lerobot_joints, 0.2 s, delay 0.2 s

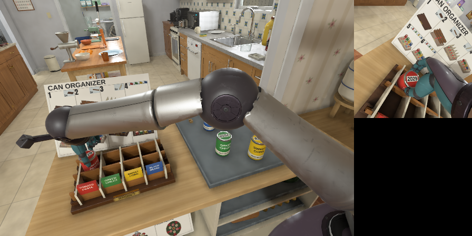R joints -51 59 14 45 -47 58 70, 524 566 100, 0 2 -100, 99 11 0, 47, tips 16 14 124, 24 76 126, 6 76 126, -10 43 56, -22 42 51. Torso joints 673. Base. Camera 32 382 528, 79 -22 -57, -30 -95 -5
{"j1.pos": -51.3, "j2.pos": 58.9, "j3.pos": 13.5, "j4.pos": 45.5, "j5.pos": -46.9, "j6.pos": 57.9, "j7.pos": 69.6, "grip.pos": 49, "thumb_x.pos": 15.8, "thumb_y.pos": 14.2, "thumb_z.pos": 124.4, "index_x.pos": 24.2, "index_y.pos": 76.5, "index_z.pos": 125.7, "middle_x.pos": 6.2, "middle_y.pos": 76.0, "middle_z.pos": 125.8, "ring_x.pos": -10.4, "ring_y.pos": 43.0, "ring_z.pos": 56.2, "little_x.pos": -21.9, "little_y.pos": 41.9, "little_z.pos": 51.1, "t1.pos": 673.1, "forward.pos": 0.0, "left.pos": 0.0, "turn_left.pos": 0.0}

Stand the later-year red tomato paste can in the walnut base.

{"j1.pos": -51.3, "j2.pos": 58.9, "j3.pos": 13.5, "j4.pos": 45.5, "j5.pos": -46.9, "j6.pos": 57.8, "j7.pos": 69.6, "grip.pos": 60, "thumb_x.pos": 15.7, "thumb_y.pos": 7.2, "thumb_z.pos": 124.4, "index_x.pos": 23.9, "index_y.pos": 83.7, "index_z.pos": 125.6, "middle_x.pos": 6.2, "middle_y.pos": 83.5, "middle_z.pos": 125.8, "ring_x.pos": -10.4, "ring_y.pos": 42.7, "ring_z.pos": 57.2, "little_x.pos": -21.2, "little_y.pos": 41.0, "little_z.pos": 51.9, "t1.pos": 673.1, "forward.pos": -0.1, "left.pos": 0.1, "turn_left.pos": 0.0}
